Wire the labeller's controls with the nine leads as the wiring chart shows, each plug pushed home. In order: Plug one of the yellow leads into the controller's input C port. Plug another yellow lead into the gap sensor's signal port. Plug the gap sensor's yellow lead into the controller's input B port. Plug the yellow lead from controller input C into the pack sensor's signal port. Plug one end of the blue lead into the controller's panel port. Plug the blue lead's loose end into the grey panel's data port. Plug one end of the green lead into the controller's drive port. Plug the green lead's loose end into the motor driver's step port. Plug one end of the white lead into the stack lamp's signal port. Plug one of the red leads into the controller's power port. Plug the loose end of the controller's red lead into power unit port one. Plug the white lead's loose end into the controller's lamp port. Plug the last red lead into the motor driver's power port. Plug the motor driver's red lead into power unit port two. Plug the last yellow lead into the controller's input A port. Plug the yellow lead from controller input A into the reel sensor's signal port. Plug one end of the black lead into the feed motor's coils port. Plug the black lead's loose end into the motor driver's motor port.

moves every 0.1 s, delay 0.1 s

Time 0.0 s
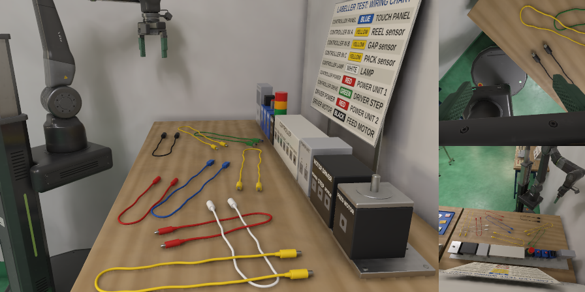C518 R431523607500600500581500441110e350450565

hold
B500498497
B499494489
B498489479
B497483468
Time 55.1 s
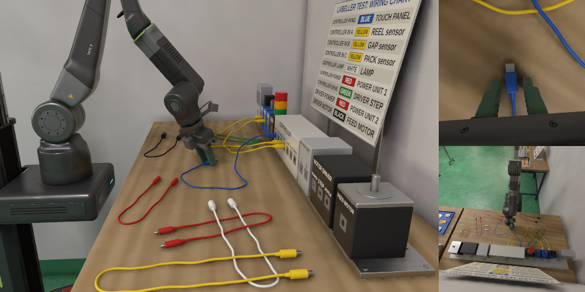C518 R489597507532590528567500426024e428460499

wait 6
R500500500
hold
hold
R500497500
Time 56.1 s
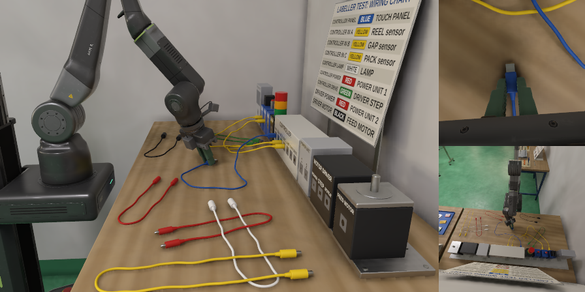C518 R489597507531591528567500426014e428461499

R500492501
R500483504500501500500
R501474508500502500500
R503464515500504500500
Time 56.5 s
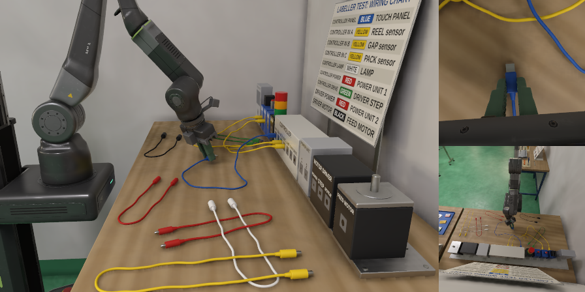C518 R489594508531591528567500425014e425459500

R506459523500505500500
R508459532500507499500
R510464539500508499500
R513473546501509499500
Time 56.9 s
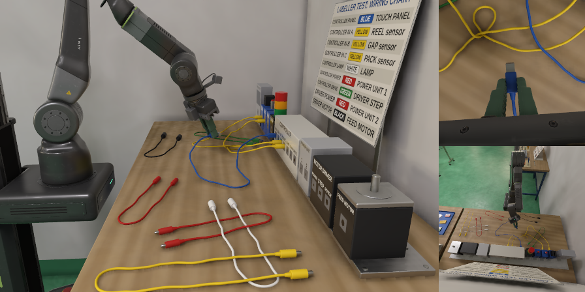C518 R492576519534591525560500420014e411454502

R515483551501509500500
R515492556501509500500
R515497559501509500500
R516499559501509499500
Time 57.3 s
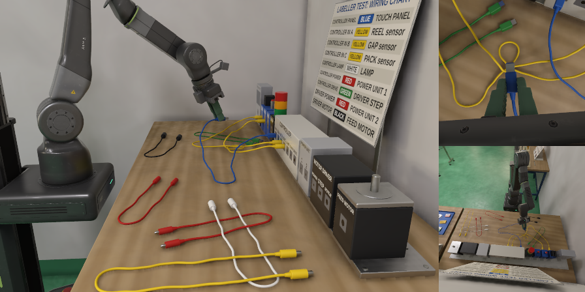C518 R497570538537591521550500413014e409454509

R516500559501509499500
R516500559501509500500
R516500559501509500500
R516500558501509500500
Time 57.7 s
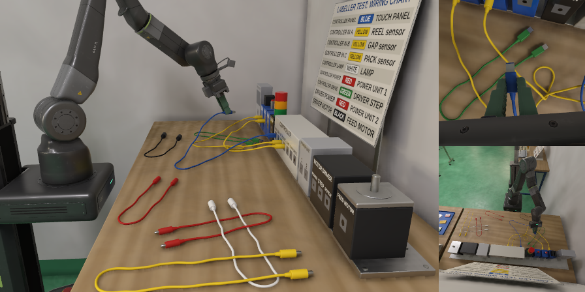C518 R504570564540590516538500408014e416459523

R515500558501509499500
R515499558500509499500
R516499559500509499500
R516500558501509499500
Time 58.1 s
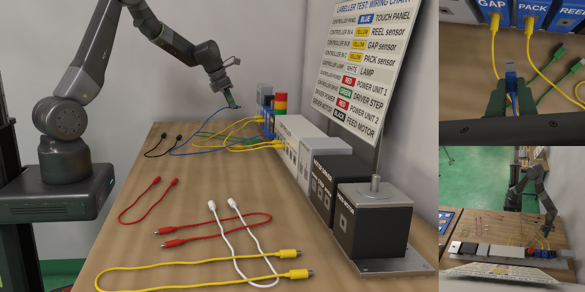C518 R510570589542590510525499403014e422468538

R515503557501509500500
R515507553501508500500
R516512548501507499500
R518517537501505499500
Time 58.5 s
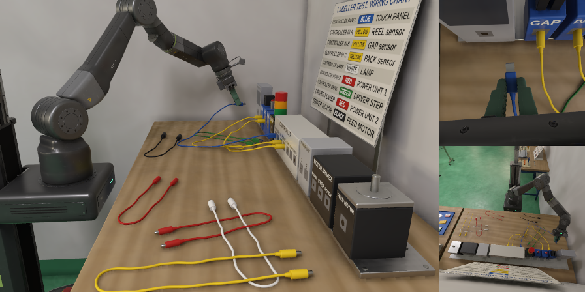C518 R518572617543590504511500401014e429482555

R518521526500504499500
R517520513
R514517506
R509510500501500500500
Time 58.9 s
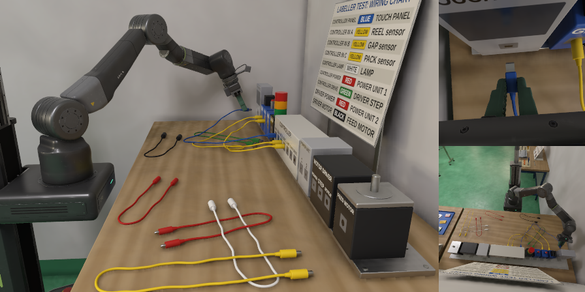C518 R524580627544590502506499400014e435497566

R505505499
hold
hold
hold
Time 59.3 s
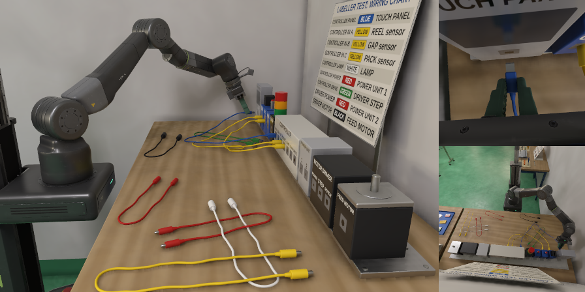C518 R527583627544590503506500400014e437500567

hold
hold
hold
R499498499
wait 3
R502499499
R506499499
R508499499
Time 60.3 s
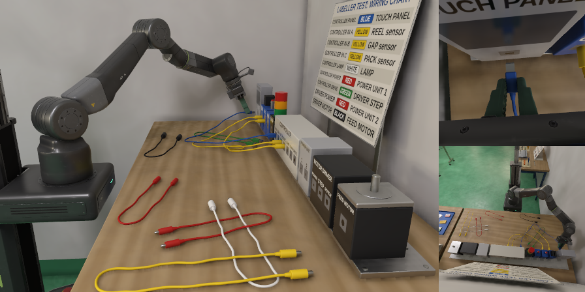C518 R528583627544590503506500400014e438500567

R508498499
R508498499
R509499499
R509499499
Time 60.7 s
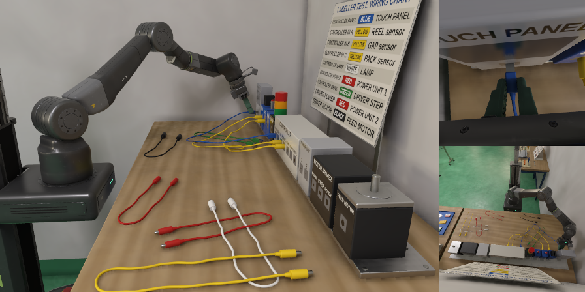C518 R532583627543590503506500400014e440503567

R510498499
R510498499
R510498499
R508498499
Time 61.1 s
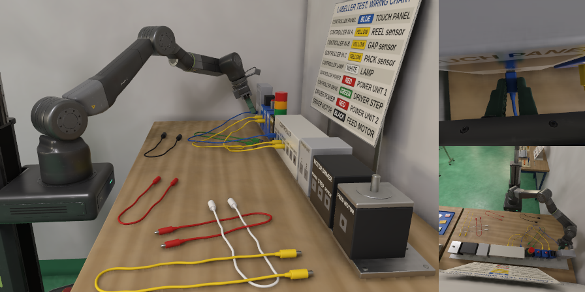C518 R534583628542591502506500400014e442506568

R506498499
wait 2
R502498499
R499498499
hold
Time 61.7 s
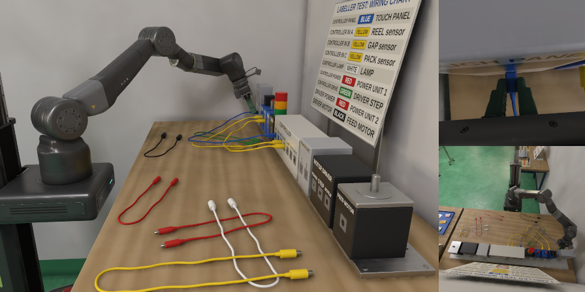C518 R534583628542590502506500400014e442506568

R499498498
hold
hold
R500498498500500499511
